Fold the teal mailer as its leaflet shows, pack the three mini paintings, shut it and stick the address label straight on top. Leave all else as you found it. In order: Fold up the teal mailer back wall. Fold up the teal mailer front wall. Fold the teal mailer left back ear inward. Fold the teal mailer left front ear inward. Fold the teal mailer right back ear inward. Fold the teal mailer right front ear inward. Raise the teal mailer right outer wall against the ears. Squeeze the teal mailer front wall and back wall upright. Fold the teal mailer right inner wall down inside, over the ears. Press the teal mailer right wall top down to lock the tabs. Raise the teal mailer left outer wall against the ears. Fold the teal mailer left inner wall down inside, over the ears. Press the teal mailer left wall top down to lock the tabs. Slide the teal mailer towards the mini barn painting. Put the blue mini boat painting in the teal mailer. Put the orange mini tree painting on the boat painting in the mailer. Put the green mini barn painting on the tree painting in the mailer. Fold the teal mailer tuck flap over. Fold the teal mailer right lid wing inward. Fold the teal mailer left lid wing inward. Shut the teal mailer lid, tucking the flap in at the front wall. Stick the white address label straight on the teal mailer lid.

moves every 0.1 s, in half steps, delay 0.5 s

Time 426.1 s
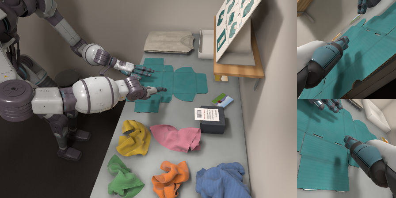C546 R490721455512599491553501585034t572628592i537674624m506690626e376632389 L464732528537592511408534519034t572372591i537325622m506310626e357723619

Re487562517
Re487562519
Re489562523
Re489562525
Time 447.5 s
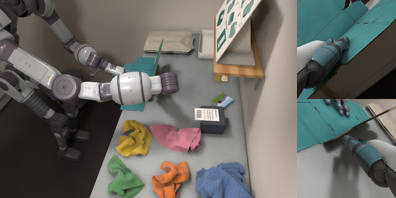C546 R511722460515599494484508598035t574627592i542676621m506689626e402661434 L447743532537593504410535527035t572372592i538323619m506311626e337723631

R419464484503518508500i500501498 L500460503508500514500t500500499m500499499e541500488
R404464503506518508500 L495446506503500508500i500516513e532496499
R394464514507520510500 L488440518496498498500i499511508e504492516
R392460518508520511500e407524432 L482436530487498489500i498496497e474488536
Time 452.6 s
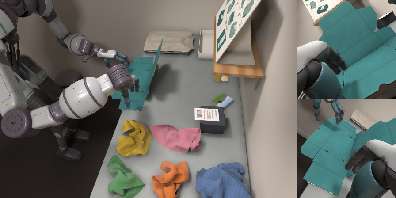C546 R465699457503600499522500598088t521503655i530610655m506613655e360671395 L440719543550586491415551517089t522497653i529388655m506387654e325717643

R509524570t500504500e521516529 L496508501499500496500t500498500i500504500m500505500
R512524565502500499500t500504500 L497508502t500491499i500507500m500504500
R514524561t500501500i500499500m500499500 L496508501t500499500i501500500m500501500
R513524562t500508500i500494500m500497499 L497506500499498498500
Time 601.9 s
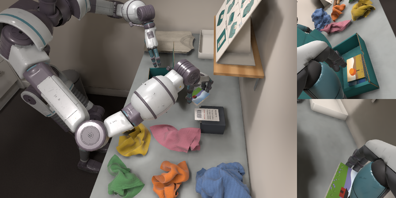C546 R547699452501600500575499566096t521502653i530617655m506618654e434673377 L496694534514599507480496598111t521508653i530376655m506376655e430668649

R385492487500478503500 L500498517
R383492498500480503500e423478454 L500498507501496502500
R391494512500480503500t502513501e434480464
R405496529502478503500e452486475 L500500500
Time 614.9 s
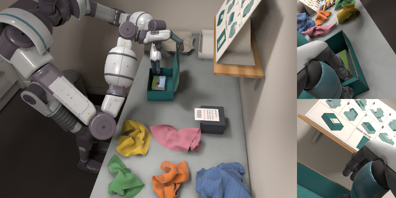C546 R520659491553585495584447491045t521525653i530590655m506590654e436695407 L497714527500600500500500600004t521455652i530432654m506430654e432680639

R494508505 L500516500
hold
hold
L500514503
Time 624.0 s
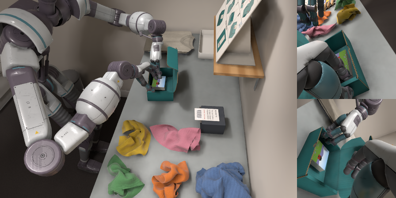C546 R496691470556583500527482595063t521515653i530598655m505598654e402664350 L497714527500600500500500600004t521455652i530432654m506430654e432680639

R521502488499458491500
R521502488499458491500
R521502488497458490500
R519502489497460490500
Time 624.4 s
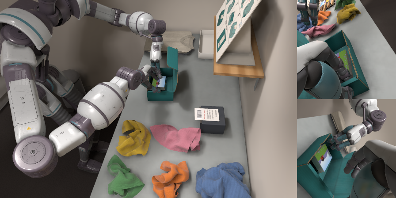C546 R499691468560579516498482598062t521517653i530599655m506599654e401652344 L497714528500600499500501600004t521455652i530432654m506430654e432680639

R519502489499464491500
R516502491498472494500
R511502495499480496500
hold
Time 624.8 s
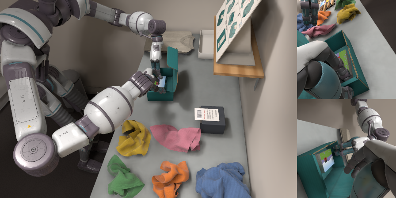C546 R503691466559574531470484594062t521517653i530599655m506599654e404650345 L497714528500600499500501600004t521455652i530432654m506430654e432680639

hold
hold
R514504499
R533508498e524500510
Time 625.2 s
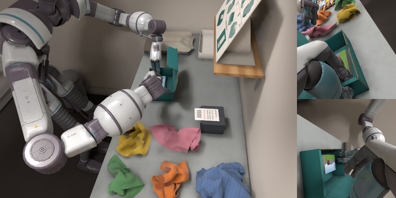C546 R506691464554571545446488584062t521517653i530599655m506599654e408654348 L497714528500600500500500600004t521455652i530432654m506430654e432680639

R558512498500498500500e541504522 L500516500
R574514501e552508531
R576512507500498500500
R565514515
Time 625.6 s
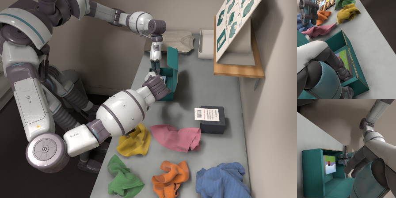C546 R507691464553571547443489581062t521517653i530599655m506599654e409655349 L497714528500600499500501600004t521455652i530432654m506430654e432680639

R544508523497504500500
R521504526497510500500 L500514503
R501500526494520499500
R490500524494530499500
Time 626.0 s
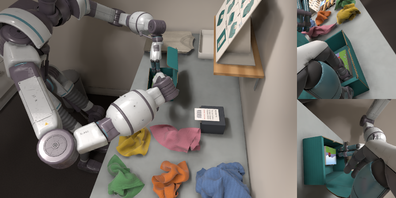C546 R518693464552570548442488580062t521517653i530599655m506599654e416656353 L497714527500600500500500600004t521455652i530432654m506430654e432680639

R484498519493538500500e480470472
R482498516494540502500e483464473
R482496516494540499500e488464477
R482498516494540499500
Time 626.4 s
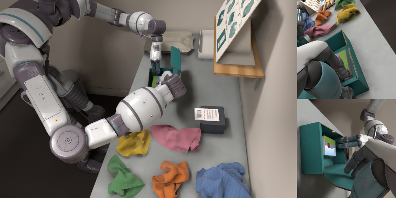C546 R526694468554571545445489583062t521517653i530599655m506599654e424658359 L497714528500600500500500600004t521455652i530432654m506430654e432680639

R482500516494540502500m499501501
R481498518494538502500
R479498525496536501500t501502501
R476498532496532501500
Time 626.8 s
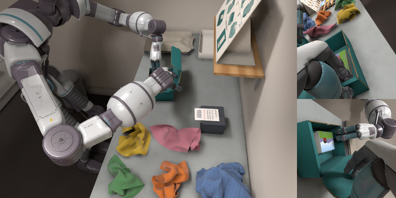C546 R523694471563573527467493594063t521516653i530599655m506599654e421653355 L497714528500600499500501600004t521455652i530432654m506430654e432680639

R478498538496524501500t502504501m500501500
R482496547497516500500t502503500i500499500m500499500
R489500553t501508499i500496499m500497499
R495502555t501513499i500492499m501495499
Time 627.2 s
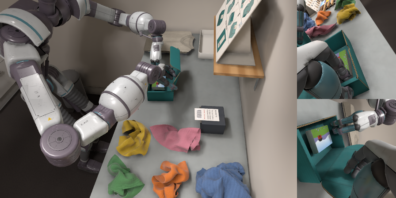C546 R519693474567574507493498600064t520515653i530599655m506599655e420650353 L497714528500600500500500600004t521455652i530432654m506430654e432680639

R507506551500496503500t500502500i500501500m500501500
R516508550500492507500t499499500
R526508543505486514500m500503500
R533508535507480520500t500499500 L500516500
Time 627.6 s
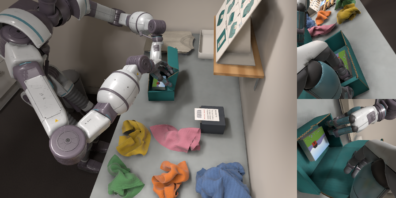C546 R514692481567574495508499600064t522514654i530599655m505599655e423658358 L497714528500600500500500600004t521455652i530432654m506430654e432680639

R538508522509476526500
R538506515510476527500t501503500e542454514
R536504506510480525500e531466512
R528504502508486519500t500504500e523482511
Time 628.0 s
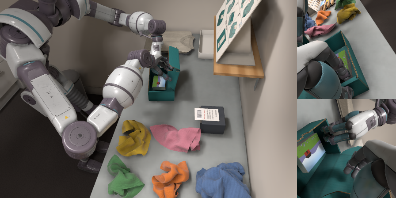C546 R515692491565576497505499600063t521516653i530598655m506599655e430661365 L497714528500600500500500600004t521456652i530432654m506430654e432680639

R514504499t500504500
R500502497503498500500t500504500
R485498493499502488500
R469496491498504480500t499503499 L498514501
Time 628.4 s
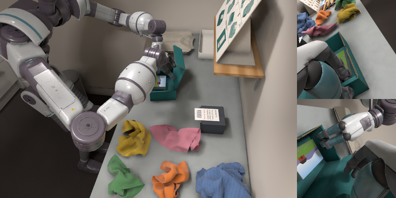C546 R521694496552585510490494599065t522514653i530599655m506599654e438654369 L497714528500600500499500600003t522456653i530432654m506431654e432680639

R448494479496504474500
R433492462495506472500
R426490445497504475500t499501500
R430490434498500484500t499500500
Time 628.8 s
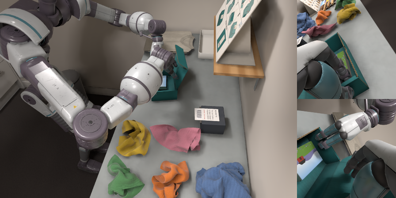C546 R523694496547587515487490599062t522516653i530599655m506599654e441652370 L497714528500600500499500600003t522456653i530432654m506432654e432680639

R450494440500498493500t500498501
R471498457500496497500
R489500478
hold
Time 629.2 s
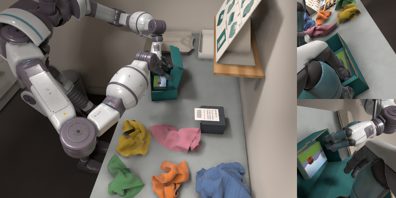C546 R512692490563577510489496599060t522519653i530599655m506599654e431654362 L497714528500600499499501600003t522456653i530432654m506431654e432680639

L498516501
R501502502
hold
hold
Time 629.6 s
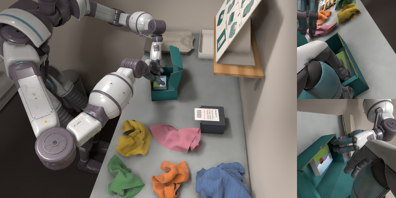C546 R503690480567573511487496599062t521517653i530599655m506599654e416652351 L497714528500600499499501600003t522456653i530432654m506431654e432680639

R502504499499502506500t500502500i500498500m500499500 L498514501t502480493i499513495m500505498
R499506498498504514500t500505500i500495500m500495500 Lt500493498i500505498m500502499
R498510497496506522500 L500514503t500501500i501500500m500499500
R495514494495506531500t500505500i500495500m500495500e529478509 L498512504i500499500
R494516492494508536500t500504500i500495500m500495500 L499510506m500499500
R494514492494508539500t500504500 L499502506t500501500i499500500m500499500
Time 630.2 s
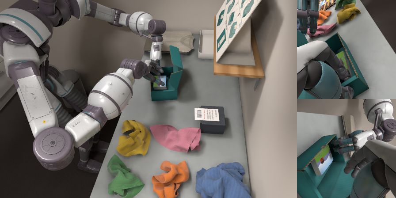C546 R503690479567574511487496599062t521517654i530599655m506599654e415651350 L497714528500600500499500600003t522456653i530432654m506431654e432680639

R491518494493508542500t500506499i500496500m500498500 L499500506t500503500i500498500m500497500
R493518493493508542500t500501500i500499500 L500496503t500502500m500498500
R493518493495510541500t500501500 L500490503t500504500i500494499m500495500
R494520492495510541500t500499500i500501500 L500478503t500501500m500498500
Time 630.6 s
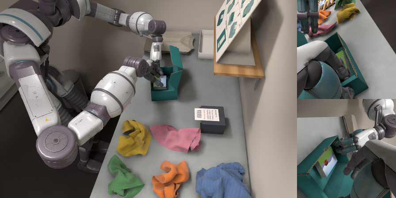C546 R502693478556582508491497600052t521521654i530594655m506594654e419649351 L497715528500600500500500600007t522457653i531430655m506430654e432680639

R494522492494508539500 L501458504t500505500i500494500m500495500
R495526494495506533500 L502442503499502498500t500507500i500493500m500492500
R496534495496506525500e518502514 L506434505496504495500t500510501i500491501m500489501
R498544497498504514500 L509438509495510489500t500511500i500489500m500488500
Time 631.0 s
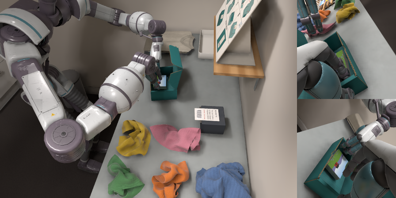C546 R499696476532595501497500600043t522527653i530589655m506591654e426646355 L497715529500600500500500600011t522459653i530428655m506427654e431680640

R498560497499502506500 L515454514490516483500t500512500i500489500m500489500
R499574498 L520470518486520478500t500512500i500489500m500489500
R500578500 L522480521484522474500t500510500i500490500m500490500
R501568502 L524482522485524472500t500506500
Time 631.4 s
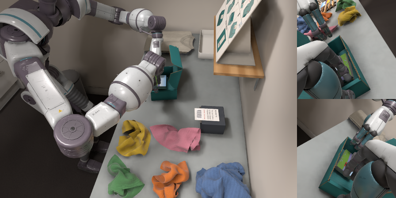C546 R497701475507600496502504600044t521526653i530590655m506591654e431646359 L497708530500600500500500600022t522464653i530421654m506422654e433677641

R498550501 L521486522485524472500t500502500m500497500
R500530500e500506503 L520488520485524472500
L517490520485524472500
L517492517483524473500
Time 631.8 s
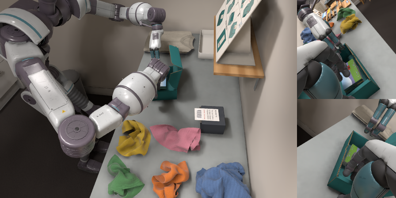C546 R496712474500600495504505600044t521526653i530590655m506591654e432650361 L500698532511599493510506599050t522478653i530407654m506407654e432673644

L516492516483524473500
L516492516485524472500
R500502500 L514492517485524472500
L513494515486522473500
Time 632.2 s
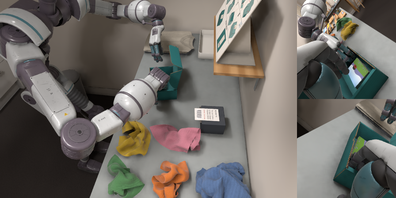C546 R496723474500600495504505600044t521526653i530590655m506591654e431655362 L505694535528594479528513595062t521483653i530401654m506401654e427671648

L513496511489516481500
L510496507493512487500
L505498504498506494500
R500500500
